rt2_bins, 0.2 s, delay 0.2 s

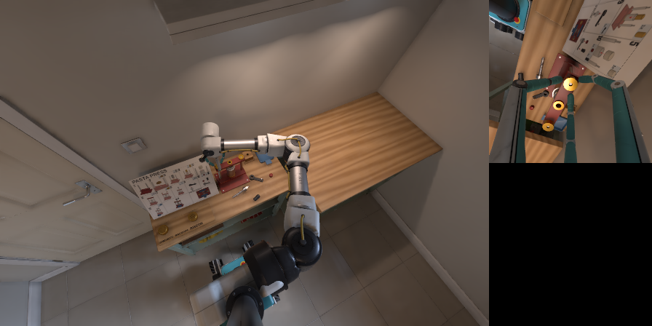R 580 -133 241, 0 0 -100, 100 -9 0, 39, tips 0 -26 200, 22 13 200, -23 14 199. Camera 39 -36 1212, 44 -21 -87, -44 -90 0

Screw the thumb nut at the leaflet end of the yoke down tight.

0 128 128 128 128 128 128 237 128 126 128 131 130 128 124 129 128
